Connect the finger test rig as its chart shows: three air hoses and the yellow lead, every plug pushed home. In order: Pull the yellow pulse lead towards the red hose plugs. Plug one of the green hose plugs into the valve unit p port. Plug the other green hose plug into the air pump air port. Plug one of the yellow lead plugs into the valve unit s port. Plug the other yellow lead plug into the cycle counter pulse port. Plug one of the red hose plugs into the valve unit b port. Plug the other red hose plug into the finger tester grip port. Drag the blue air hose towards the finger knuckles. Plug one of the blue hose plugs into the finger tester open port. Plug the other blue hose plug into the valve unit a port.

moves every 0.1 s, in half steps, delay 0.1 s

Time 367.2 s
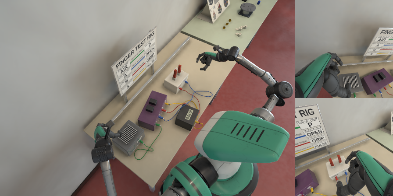C558 R570719454442578478481513597039t515509615i515584616m507543574r490540566l479539560e668712396 L447697338539578549587486453039t515490615i515416616m507456574r490460566l479461560e474702233

hold
hold
hold
hold
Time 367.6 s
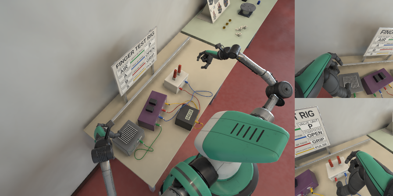C558 R570719455442578478481513597039t515509615i515584616m507543574r490540566l479539560e668712396 L447697338539578549587486453039t515490615i515416616m507456574r490460566l479461560e474702233

hold
hold
hold
hold
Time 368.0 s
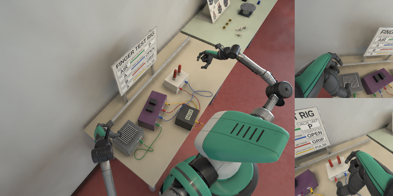C558 R570719455442578478481513597039t515509615i515584616m507543574r490540566l479539560e668712396 L447697338539578549587486453039t515490615i515416616m507456574r490460566l479461560e474702233

hold
hold
